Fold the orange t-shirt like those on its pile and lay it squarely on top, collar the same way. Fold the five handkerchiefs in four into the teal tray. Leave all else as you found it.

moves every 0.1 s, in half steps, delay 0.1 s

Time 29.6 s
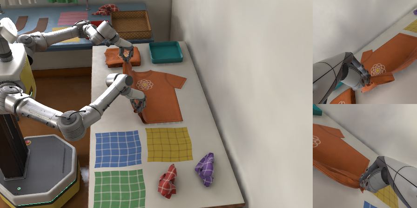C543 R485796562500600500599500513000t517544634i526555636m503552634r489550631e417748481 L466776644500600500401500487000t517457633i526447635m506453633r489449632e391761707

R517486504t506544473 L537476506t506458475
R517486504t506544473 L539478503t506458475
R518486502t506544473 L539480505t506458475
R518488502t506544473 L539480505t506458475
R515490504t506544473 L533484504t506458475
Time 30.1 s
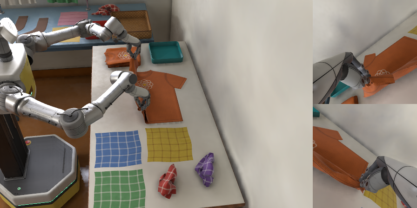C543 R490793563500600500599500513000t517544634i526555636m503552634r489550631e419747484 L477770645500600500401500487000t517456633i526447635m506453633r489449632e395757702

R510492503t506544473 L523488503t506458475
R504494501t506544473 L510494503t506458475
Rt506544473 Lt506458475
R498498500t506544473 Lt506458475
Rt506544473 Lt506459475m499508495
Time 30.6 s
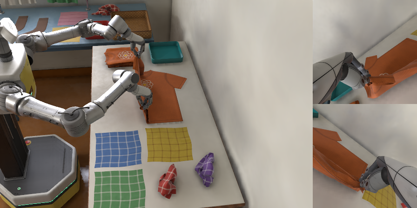C543 R493792563500600500599500513000t517544634i526555636m503552634r489550631e420747486 L482768646500600500401500487000t518455633i526446636m506457630r489449632e398755699

Rt506544473 Lt506459475
Rt506544473 Lt506459475
Rt506544473 Lt506459475
Rt506544473 Lt506459475
Rt506544473 Lt506459475
Rt506544473 Lt506459475
R498494500t506544473 L498494500t506459475
R496484500500500498500t506544473 L496484500500500498500t506459475
R494472499501500496500t506544473 L494472501500500496500t506459475
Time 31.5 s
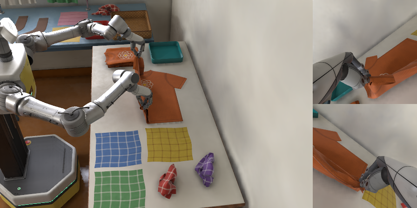C543 R493791563500600500599500513000t517544634i526555636m503552634r489550631e420746486 L482767646501600500401501487000t518455633i527446636m505457630r489449632e398754699

R492460499501500494500t506544473 L492460501499500494500t506459475
R492452499501500494500t506544473 L492452499501500494500t506459475
R492448501501500494500t506544473 L492450499501500494500t506460476e500470498
R492448499501500494500t506544473 L492450499501500492500t506460476
R492450499501500492500t506544473 L490448501501500492500t506460476
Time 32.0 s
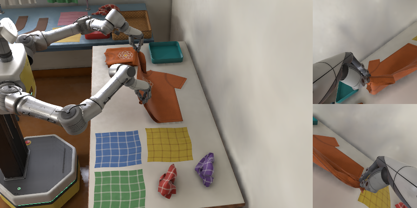C543 R491780563506600501599494513000t517544634i526555636m503552634r489550631e419742484 L481756646506600501401506487000t518455633i527446636m505457630r489449632e397749699

R492450501501500492500t506544473 L492448501499500492500t506460475
R492450499501500494500t506544473 L492450499499500494500t506460475
R494452499499500494500t506544473 L492454499501498494500t506460476
R494460499499500494500t506544473 L492460499501498494500t506460476
R494472501t506544473 L494472501t506460476
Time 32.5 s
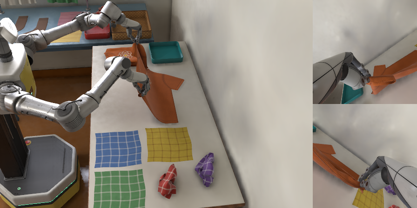C543 R490767563512599502598487513000t517544634i526555636m503552634r489550631e417736483 L479743646513599502402513486000t518455633i527446636m505457630r489449632e397743699

R496486500502500498500t506544473 L496484500500500498500t506460476
Rt506544473 Lt506460476
R498498500t506544473 Lt506460476
Rt506544473 Lt506460476
Rt506544473 Lt506460476
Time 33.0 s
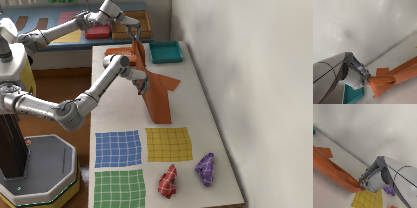C543 R490765563514599502598486513000t517544634i526555636m503552634r489550631e416735483 L479741646514599502402514486000t518455633i527446636m506457630r489449632e397741699

Rt506544473 Lt506460476
Rt506544473 Lt506460476
Rt506544473 Lt506460476
Rt506544473 Lt506460476
Rt506544473 Lt506460476
Rt506544473 Lt506460476
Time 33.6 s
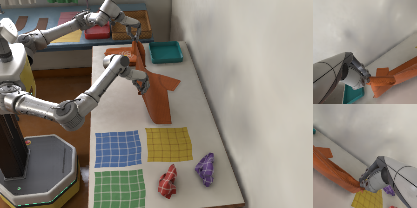C543 R490765563514599502598486513000t517544634i526555636m503552634r489550631e416735483 L479741646514599502402514486000t518455633i527446636m506457630r489449632e397741699

Rt506544473 Lt506460476
Rt506544473 Lt506460476
Rt506544473 Lt506460476
Rt506544473 Lt506460476
R492490501t506544473 L492490501t506460476
R484480500500500498500t506544473 L486480500500500498500t506460476
R475468497500500496500t506544473 L478468499501500496500t506460476
R471460495500500496500t506544473 L470460500501500496500t506460476
R469456498500500496500t506544473 L468456498501500496500t506460476
R468456498500500496500t506544473 L467456496499502494500t506460476
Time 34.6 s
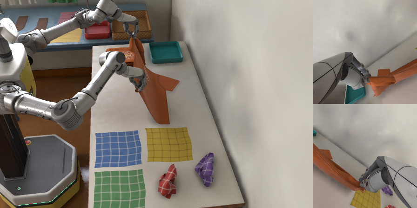C543 R486759562516599502598484513000t517544634i526555636m503552634r489550631e415732481 L475735645516599502402516486000t518455633i527446636m506457630r489449632e396738700

R468458498501500496500t506544473 L468458498500500496500t506460476
R468460498501500496500t506544473 L468460498501500496500t506460476
R466460498500500496500t506544473 L465460496501500496500t506460476e485468510
R465460496500500496500t506544473 L463460496500500496500t506460475e476458517
R463460496500500496500t506544473 L464460498500500496500t506460475e479462513
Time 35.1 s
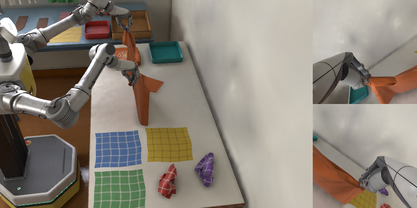C543 R478748562520598503597480513000t517544634i526555636m503552634r489550631e411726478 L467724644521598503403521487000t518455633i527446636m506457630r489449632e393732701

R464462498499500494500t506544473 L464462498501500496500t506460476e479466511
R466464498t506544473 L464464498501500496500t506460476e475462511
R463466496501500496500t506544473 L463466496500502496500t506460476e477466509
R461466497501500496500t506544473 L463464496500502496500t506460475e477468509
R461466497500500496500t506544473 L461464497501500494500t506460475e473464509
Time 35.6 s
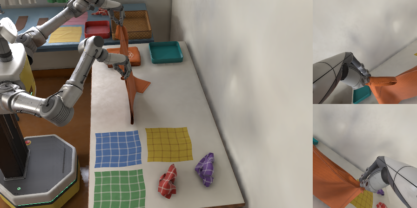C543 R469738561525597503596475513000t518544634i526555636m503552634r489550631e407721476 L458714644525597503404525488000t518455633i527446636m506457630r489449632e386721705

R461466497499500494500t506544473 L459466497501500494500t506460476e475468509
R459468495501500494500t506544473 L459468497499500494500t506460476e481476506
R459468495501500494500t506544473 L459470495499500494500t506460476
R459468497499500494500t506544473 L459468495501500494500t506460475e478476505
R457470497499500494500t506544473 L457470495501500496500t506460475e469468508
